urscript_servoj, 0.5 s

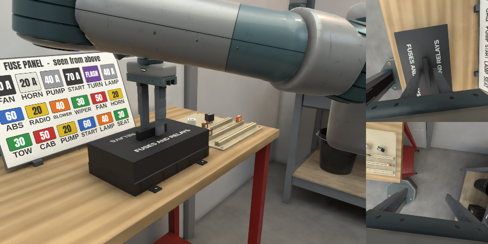R joints -4 119 24 116 -55 93 -146, 412 -440 1155, 0 0 -100, 0 -100 0, 128. L joints 107 54 -102 123 -80 86 -21, 497 271 963, 0 0 -100, 100 2 0, 43. Torso joints 647. Base. Camera -34 766 1212, 62 -72 -31, -76 -65 1
servoj([-0.0762, 2.0816, 0.4274, 2.0226, -0.9681, 1.6189, -2.5425]) # right
rq_move(0) # right
servoj([1.8758, 0.9500, -1.7787, 2.1510, -1.4037, 1.5094, -0.3719]) # left
rq_move(169) # left
set_torso([0.647])
set_base([0.000, 0.000, 0.0000])

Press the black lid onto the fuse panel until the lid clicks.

servoj([-0.0756, 2.0806, 0.4267, 2.0240, -0.9690, 1.6184, -2.5418]) # right
servoj([2.0193, 0.9560, -1.6994, 2.1556, -1.2274, 1.6292, -0.3567]) # left
rq_move(115) # left
set_base([0.000, 0.000, 0.0004])
